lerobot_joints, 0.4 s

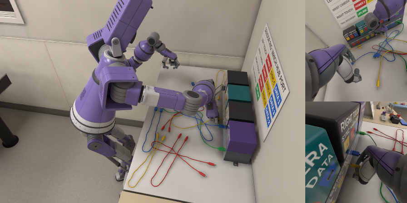R joints 97 24 -100 70 -122 99 4, 575 -226 21, 42 -12 -90, -54 -83 -14, 0, tips 16 37 105, 19 56 108, 7 45 63, -10 43 55. L joints 41 25 0 133 49 -104 10, 420 154 169, -1 -17 -98, -89 45 -7, 14, tips 17 -26 107, 17 -68 108, 6 -43 74, -10 -40 66. Torso joints 466. Base. Camera -40 -968 1041, 20 69 -69, 95 -31 -3
{"right_j1.pos": 96.7, "right_j2.pos": 23.8, "right_j3.pos": -99.6, "right_j4.pos": 70.2, "right_j5.pos": -122.2, "right_j6.pos": 98.7, "right_j7.pos": 3.9, "right_grip.pos": 0, "right_thumb_x.pos": 16.0, "right_thumb_y.pos": 37.1, "right_thumb_z.pos": 104.9, "right_index_x.pos": 18.6, "right_index_y.pos": 56.4, "right_index_z.pos": 107.8, "right_middle_x.pos": 6.7, "right_middle_y.pos": 45.1, "right_middle_z.pos": 63.1, "right_ring_x.pos": -9.9, "right_ring_y.pos": 43.1, "right_ring_z.pos": 55.4, "left_j1.pos": 40.9, "left_j2.pos": 24.5, "left_j3.pos": -0.5, "left_j4.pos": 133.5, "left_j5.pos": 49.3, "left_j6.pos": -104.4, "left_j7.pos": 10.1, "left_grip.pos": 15, "left_thumb_x.pos": 17.0, "left_thumb_y.pos": -26.3, "left_thumb_z.pos": 106.6, "left_index_x.pos": 17.3, "left_index_y.pos": -67.9, "left_index_z.pos": 107.9, "left_middle_x.pos": 6.2, "left_middle_y.pos": -43.4, "left_middle_z.pos": 74.3, "left_ring_x.pos": -9.9, "left_ring_y.pos": -40.0, "left_ring_z.pos": 65.7, "t1.pos": 466.4, "forward.pos": 0.0, "left.pos": 0.0, "turn_left.pos": 0.0}

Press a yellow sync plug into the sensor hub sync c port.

{"right_j1.pos": 96.7, "right_j2.pos": 23.9, "right_j3.pos": -99.5, "right_j4.pos": 70.5, "right_j5.pos": -122.3, "right_j6.pos": 98.9, "right_j7.pos": 4.2, "right_grip.pos": 0, "right_thumb_x.pos": 20.5, "right_thumb_y.pos": 58.1, "right_thumb_z.pos": 90.6, "right_index_x.pos": 23.6, "right_index_y.pos": 34.9, "right_index_z.pos": 91.3, "right_middle_x.pos": 6.7, "right_middle_y.pos": 45.2, "right_middle_z.pos": 63.0, "right_ring_x.pos": -9.9, "right_ring_y.pos": 42.4, "right_ring_z.pos": 56.0, "left_j1.pos": 40.9, "left_j2.pos": 24.5, "left_j3.pos": -0.5, "left_j4.pos": 133.3, "left_j5.pos": 49.2, "left_j6.pos": -104.3, "left_j7.pos": 10.0, "left_grip.pos": 15, "left_thumb_x.pos": 16.8, "left_thumb_y.pos": -26.3, "left_thumb_z.pos": 105.8, "left_index_x.pos": 17.3, "left_index_y.pos": -67.9, "left_index_z.pos": 107.9, "left_middle_x.pos": 6.2, "left_middle_y.pos": -43.6, "left_middle_z.pos": 73.8, "left_ring_x.pos": -10.5, "left_ring_y.pos": -40.1, "left_ring_z.pos": 65.3, "t1.pos": 466.5, "forward.pos": 0.0, "left.pos": 0.2, "turn_left.pos": 0.0}
